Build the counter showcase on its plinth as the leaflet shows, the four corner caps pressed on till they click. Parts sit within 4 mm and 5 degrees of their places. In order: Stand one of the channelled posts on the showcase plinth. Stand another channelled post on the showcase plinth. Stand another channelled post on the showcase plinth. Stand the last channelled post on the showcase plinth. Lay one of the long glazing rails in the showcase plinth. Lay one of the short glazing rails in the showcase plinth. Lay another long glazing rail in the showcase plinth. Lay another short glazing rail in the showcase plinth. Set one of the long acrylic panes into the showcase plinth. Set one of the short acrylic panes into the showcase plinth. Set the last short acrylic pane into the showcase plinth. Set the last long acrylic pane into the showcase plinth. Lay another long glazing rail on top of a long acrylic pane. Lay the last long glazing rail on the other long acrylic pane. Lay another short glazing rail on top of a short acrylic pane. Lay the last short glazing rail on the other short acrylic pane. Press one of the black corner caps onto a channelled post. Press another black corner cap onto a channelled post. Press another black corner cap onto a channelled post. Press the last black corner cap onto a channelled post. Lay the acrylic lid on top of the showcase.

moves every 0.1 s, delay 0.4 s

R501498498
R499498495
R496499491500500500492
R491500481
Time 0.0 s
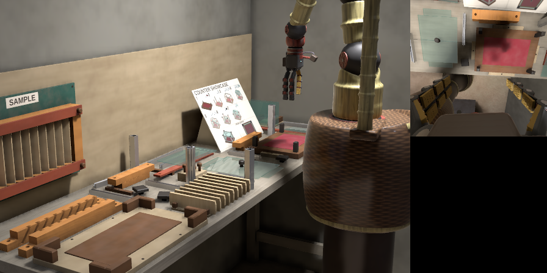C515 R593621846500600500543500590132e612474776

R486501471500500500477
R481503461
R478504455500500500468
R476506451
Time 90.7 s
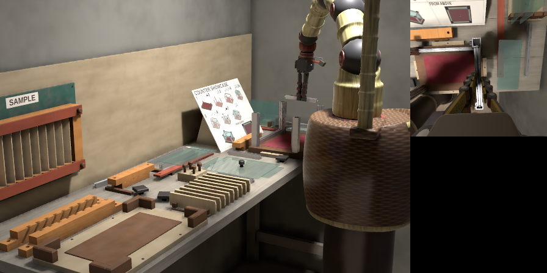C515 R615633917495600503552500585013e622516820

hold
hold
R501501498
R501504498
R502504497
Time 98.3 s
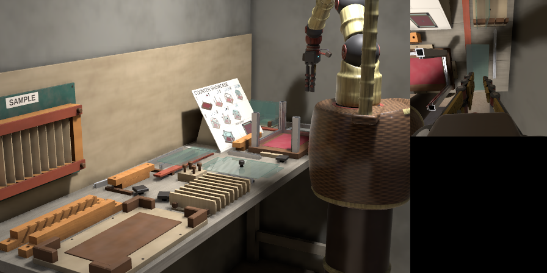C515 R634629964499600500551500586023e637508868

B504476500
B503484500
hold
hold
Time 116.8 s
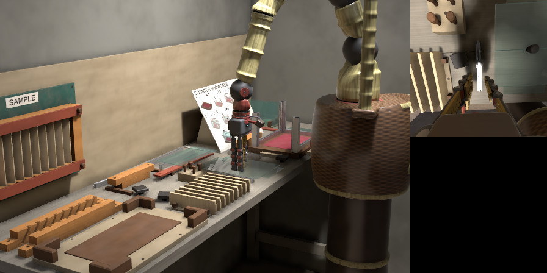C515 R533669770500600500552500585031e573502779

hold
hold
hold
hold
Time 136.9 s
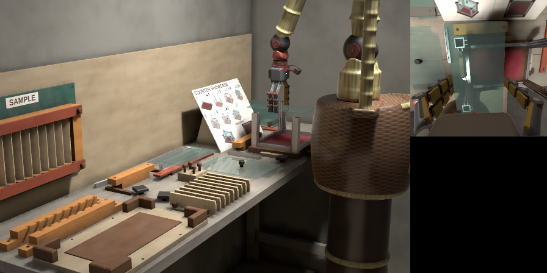C515 R578636859503600505553494585121e616475824

hold
hold
hold
hold
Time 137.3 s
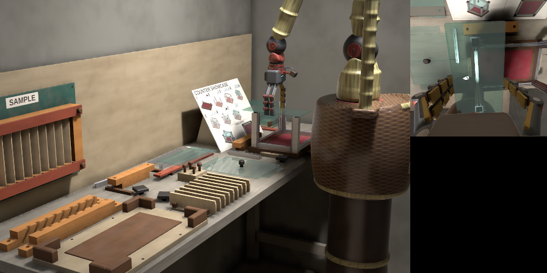C515 R576636857502600504553495585121e614475822

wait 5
R501503501
R502508501
R502509501
R501506501
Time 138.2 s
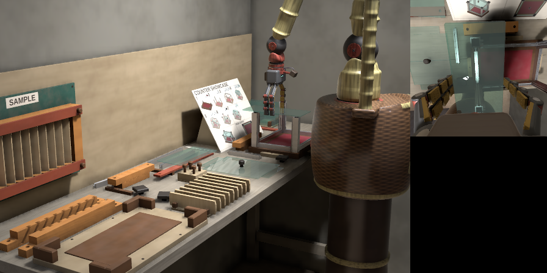C515 R576637857502600504553495585121e614475823

R501502500501500500500
hold
hold
hold
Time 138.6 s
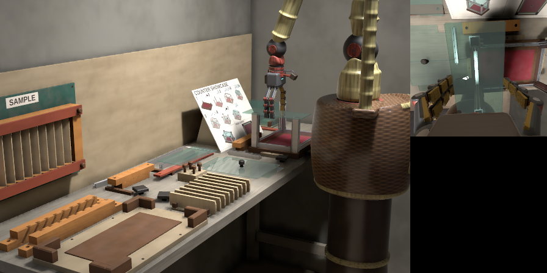C515 R576640857503600504552495585121e612477825

R501499500500500500511
hold
hold
R501499500
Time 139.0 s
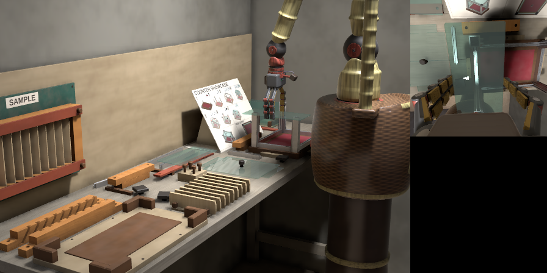C515 R576640857503600504552495585121e612477824

hold
hold
hold
hold
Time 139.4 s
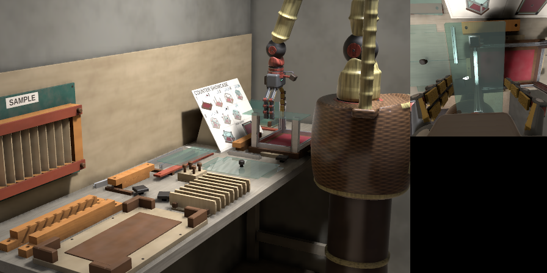C515 R576641857503600504552495585132e611477825

R501493499
R501486499
R501476500
R501471499
R499473497503500498500
R496481493506500496477
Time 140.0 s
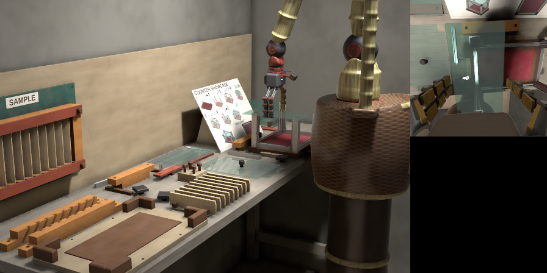C515 R576638857503600505552495585132e613476823

R492490489511500493500
R488496487514500491460
R488498485516500490460
R490498484517500490460
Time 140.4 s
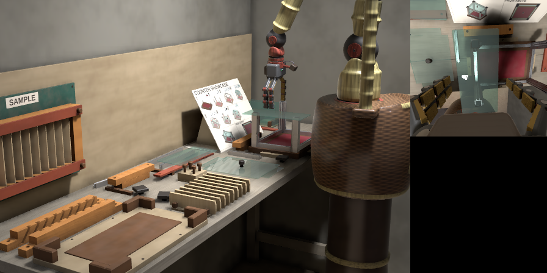C515 R576628856505599509552490585132e618471817

R492498484517500490460
R493498485517500490460
R494499485517501490460
R495500485516500490460
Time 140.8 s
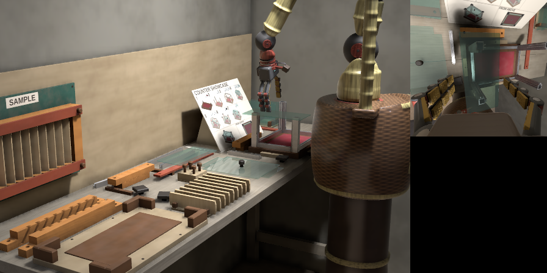C515 R570627850519593530549464580113e612475809

R496501485516500490460
R499502485516500490460
R501503485517500490460
R502504485517500490464
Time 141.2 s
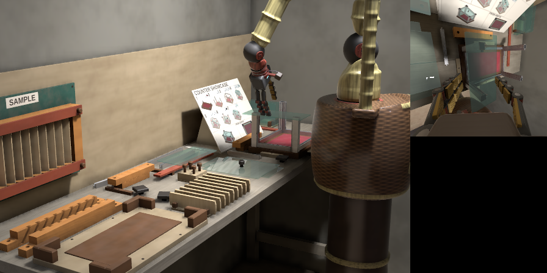C515 R567627843532579552541439568076e599482802

R504506485516500490500
R506508487516500490500
R509509489517500490500
R511510490517500490500
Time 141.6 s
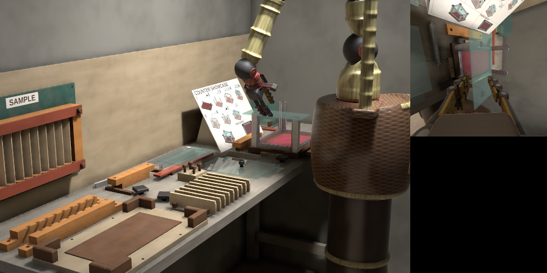C515 R566629836543556571529417548035e584494792

R512512491516500490500
R512513492516500490500
R513513494516500490500
R513513495515500491500
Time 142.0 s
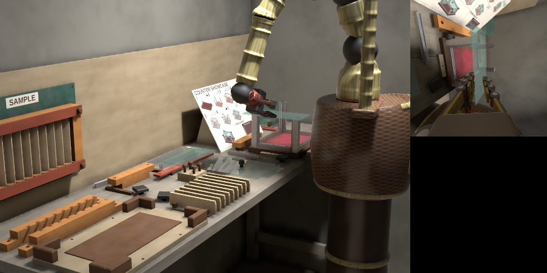C515 R569633832549534580518406529022e571510783

R512510498511500493500
R509507499507500496500
R505503500503500498500
hold
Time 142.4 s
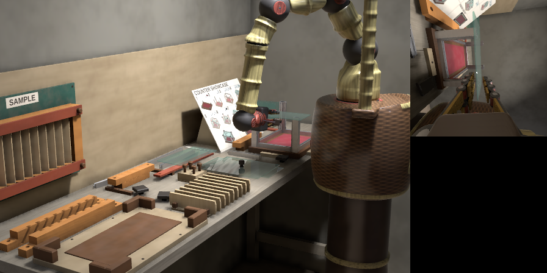C515 R573639828552508585504400507022e562531776

hold
hold
hold
hold
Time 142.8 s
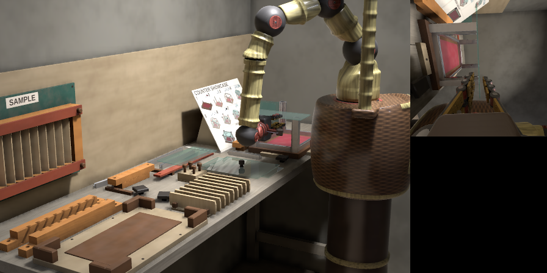C515 R575641828552500585499400500022e560538774

hold
hold
hold
R502498501
hold
hold
R502499501
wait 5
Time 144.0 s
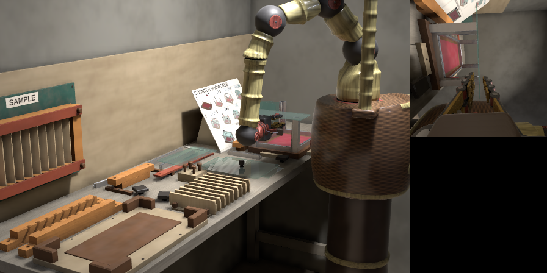C515 R575641828552500585499400500022e560538774

R506498506
R511497513501499501500
R514497518
R513498519
R512499519
R513499518
R512498517
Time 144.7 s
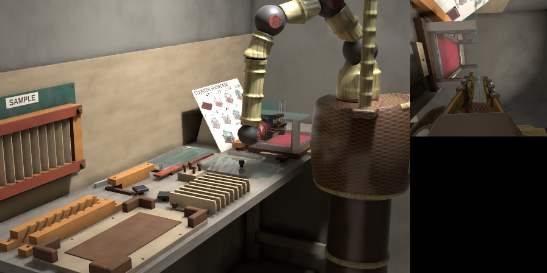C515 R578640832552500586500400499022e560537777

R510498515
R507499510
hold
hold
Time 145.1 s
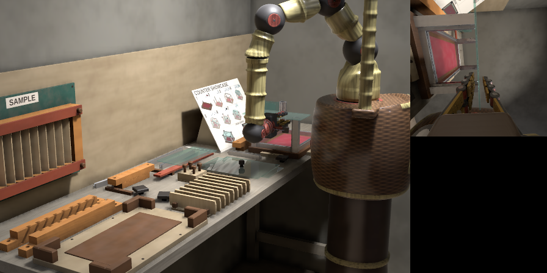C515 R583640840552500586500400500022e560536782

R501498500500500500478
hold
hold
hold
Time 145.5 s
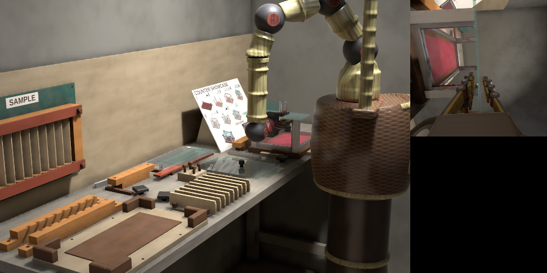C515 R584640842552500586500400500022e560536784

R501499500
hold
hold
hold
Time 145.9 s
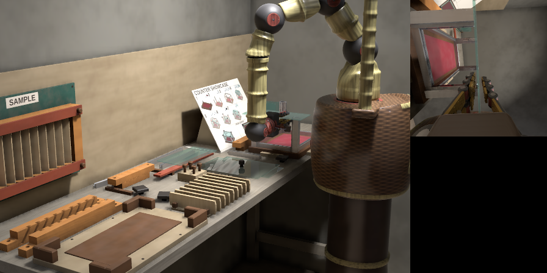C515 R584640842552500586500400500004e560536784

hold
hold
hold
hold
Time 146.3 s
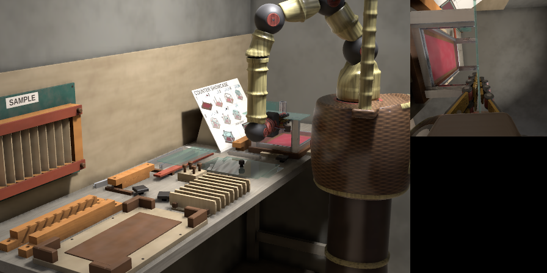C515 R584640842552500586500400500003e560536784

R502493501
R502486501
R502476500
R502469501500500500500
R500465503497500500500
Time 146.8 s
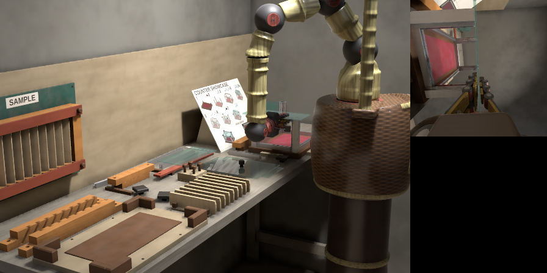C515 R584639842552500586500400500003e560535784

R499466507494500498500
R497467511489499497500
R497469515485499496500
R499471516483499496500
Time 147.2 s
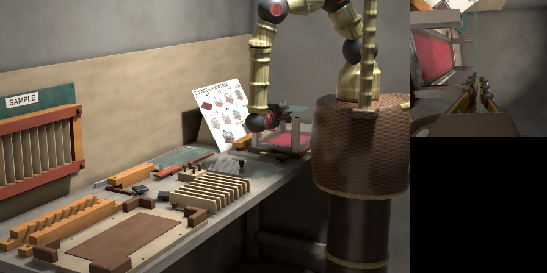C515 R584627843551503586500400504003e565523785

R501473517482498496500
R502475517482497495500
R504476516482496496500
R505477516482495496500
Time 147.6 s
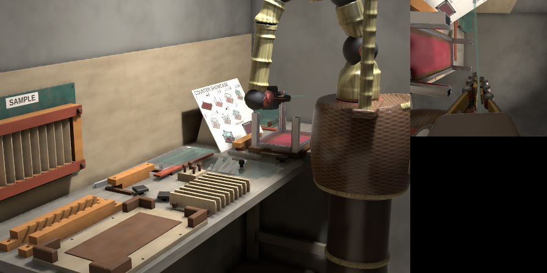C515 R583615849551519584494404526003e576503791

R507477516482495496500
R509479516483494496500
R510480516483494497500
R512481516483493497500
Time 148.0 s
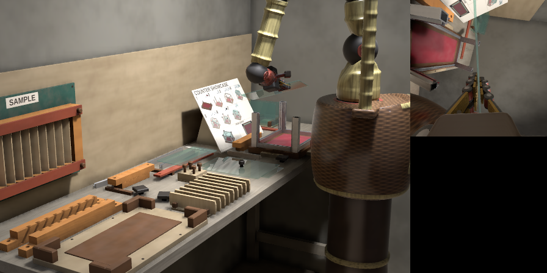C515 R584606856547539579486415551003e592485798

R513482516483493497500
R514483515483492498500
R515484515483491498500
R517486515484490498500
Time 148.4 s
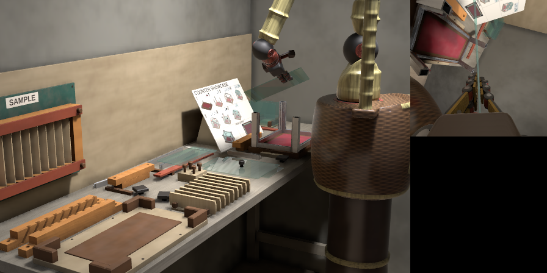C515 R587600861543554572478429567003e611472803

R518489515484490498500
R519490515484490499500
R519492515484490500500
R521494514485489500500
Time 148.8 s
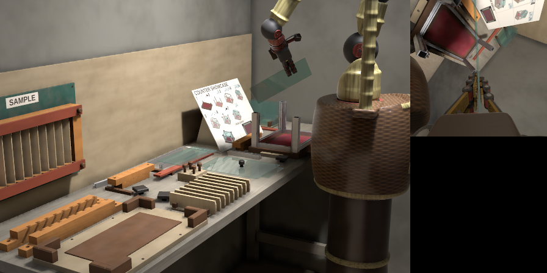C515 R593594868537570561466449579003e630464803

R522497514485488500500
R522500514485488501500
R522503513486488501500
R521506513486487502500
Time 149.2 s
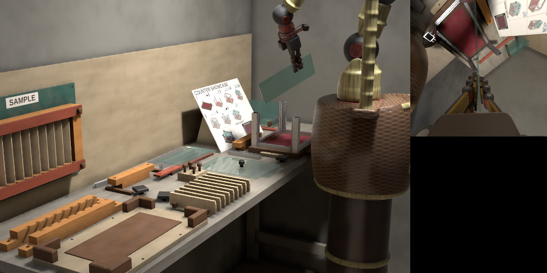C515 R601591874529583548454468583003e643460799

R521509512486486502500
R521513511486486503500
R521516510487486503500
R519519510487486504500
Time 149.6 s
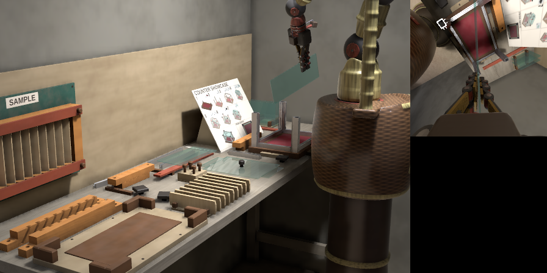C515 R610593879519592533441484579003e646458798

R517522508488486504500
R513524507489487505500
R511524506490488505500
R507519504492490504500
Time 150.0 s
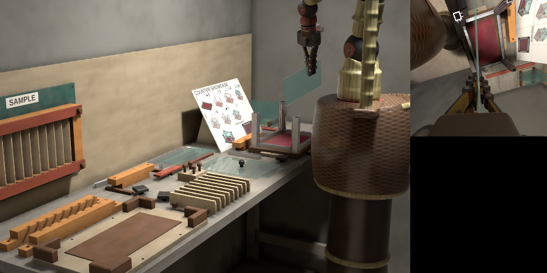C515 R618600884509598516427496568003e642457806

R505513501495493502500
R502505499498496501500
hold
hold
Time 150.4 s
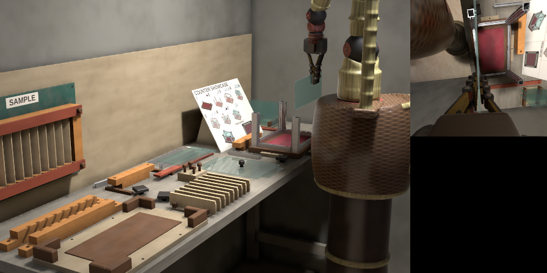C515 R622610887501600502417500555003e640460821

R501498498
hold
hold
R500499498499500500500
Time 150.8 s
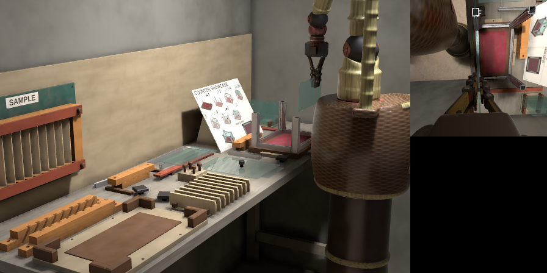C515 R622612887500600501415500552003e639460824

R500498497
R500498497
hold
hold
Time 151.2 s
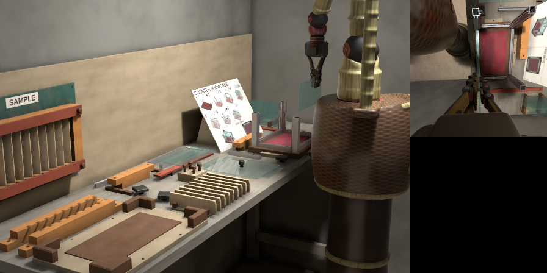C515 R622613887500600500415500552003e639460824

hold
hold
hold
hold
hold
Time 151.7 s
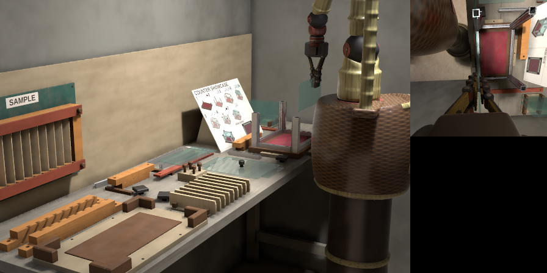C515 R622612887500600500415500552003e639460824

hold
hold
R500498497
hold
hold
hold
R501498499
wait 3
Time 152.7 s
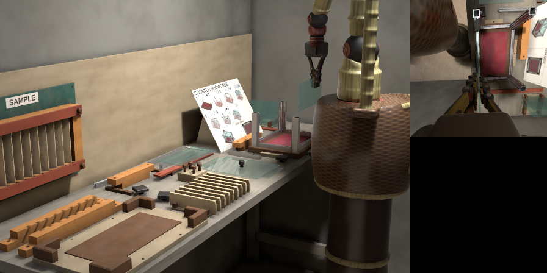C515 R622612886500600500415500552003e639460824

R501501499
R501505499
R501507499
R501506500
R501503500
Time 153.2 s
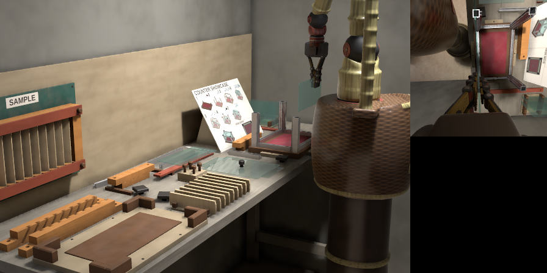C515 R622613886500600500415500552003e639461824

hold
R500502498
R500505498
R500508498
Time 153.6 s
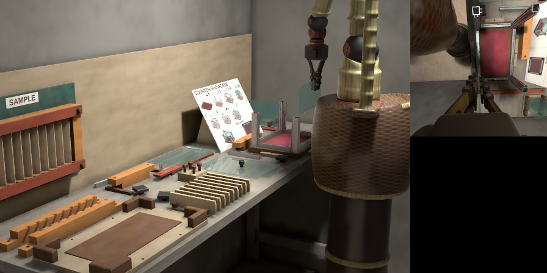C515 R623616887500600500415500552003e638462827

R501509499
R501514499
R501520499
R501527499
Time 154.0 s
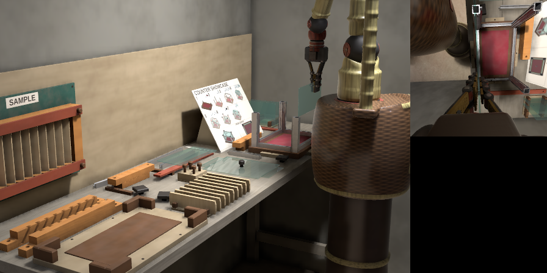C515 R622618887500600500415500552003e638463829

R500531498
R500532498
R500532498501500501500
R501530499
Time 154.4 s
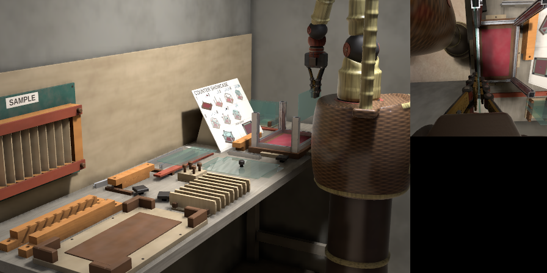C515 R623627887500600499415500552003e636467837

R501528498
R501522499
R501516499
R501511499
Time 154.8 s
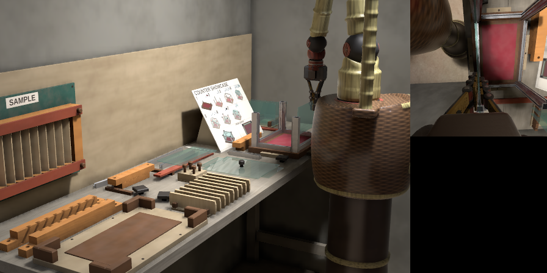C515 R622643887500600500415500552003e633474849

R501509499
R500504499
hold
hold
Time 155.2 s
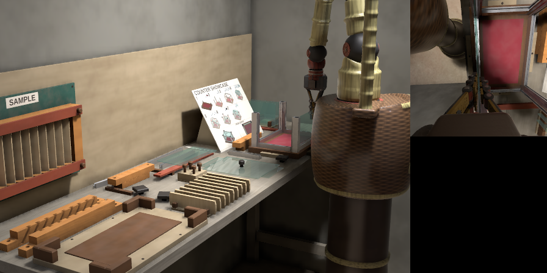C515 R623650887499600500415499552003e631480856

R501499499
hold
R501499499500500499512
hold
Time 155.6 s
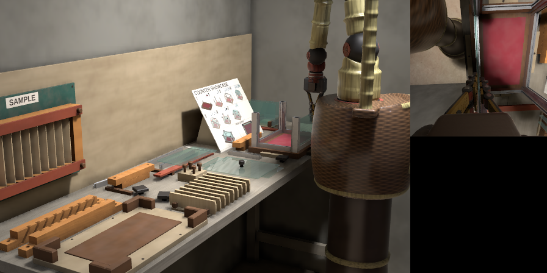C515 R622651887499600500415499552003e631481857

R501498499
R501498499
hold
hold
hold
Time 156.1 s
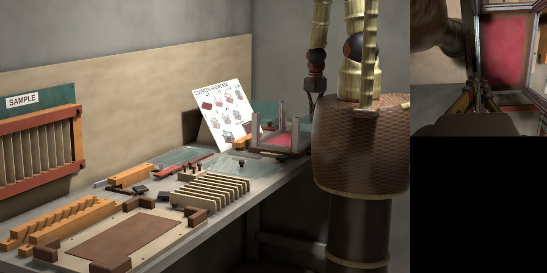C515 R622651887500600500415500552003e630481857

hold
hold
R501493499
R501486499
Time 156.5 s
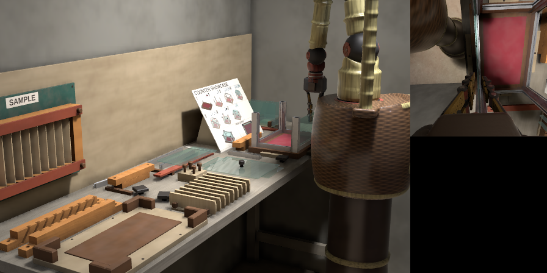C515 R623651887500600500415500552018e630481857

R500475499
R500468498
R499466500500501501500
R498469504500502501500
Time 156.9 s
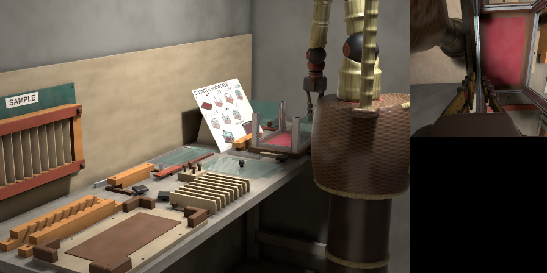C515 R623649887500600500415500552018e631480855

R494477512500505500500
R489484521500508500500
R483489530499512500500
R479491537500515500500
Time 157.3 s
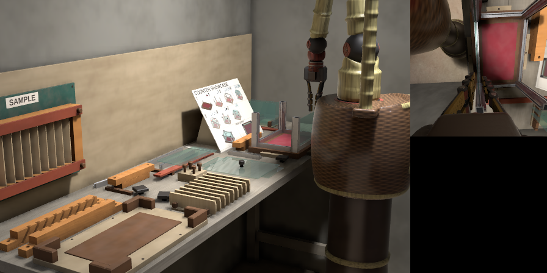C515 R622635888499600501416499554018e634472845

R478492541500518500500
R479492541500519500503
R479492541501519501503
R479494539501519501500
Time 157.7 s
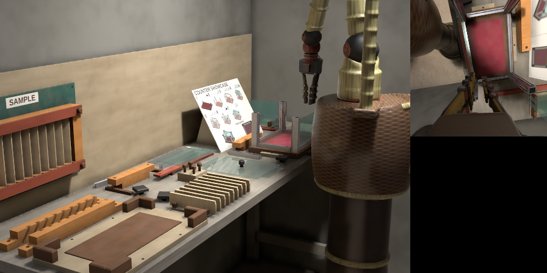C515 R614631902500600500427500568018e631472847

R480495539501519500500
R481497539501519500500
R482498539501519501500
R482499538501519501500
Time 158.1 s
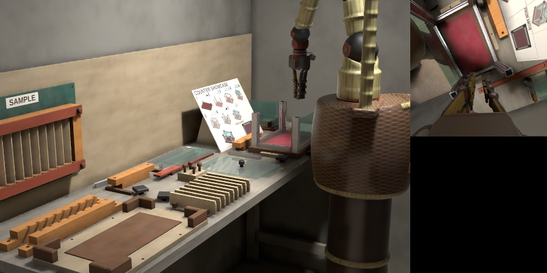C515 R606629919500600500449500586018e627477855

R483500538501519500500
R483502538501519500500
R484504538501519501500
R485506538501519501500
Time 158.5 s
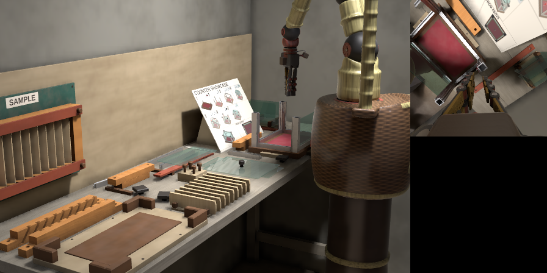C515 R599629934500600500471500596021e623483864

R485508539501519500500
R485510539501519500500
R484511540501519501500
R484512540501519501500
